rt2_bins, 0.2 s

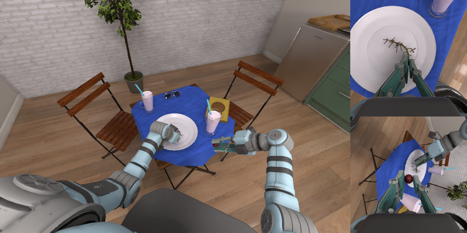R 498 20 871, 7 74 -67, 16 65 74, 21. L 526 226 756, 51 -9 -86, -23 -97 -3, 2. Camera 93 34 1433, 62 29 -73, 42 -91 0

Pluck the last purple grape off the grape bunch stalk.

0 128 128 127 131 123 132 215 128 128 123 127 128 129 228
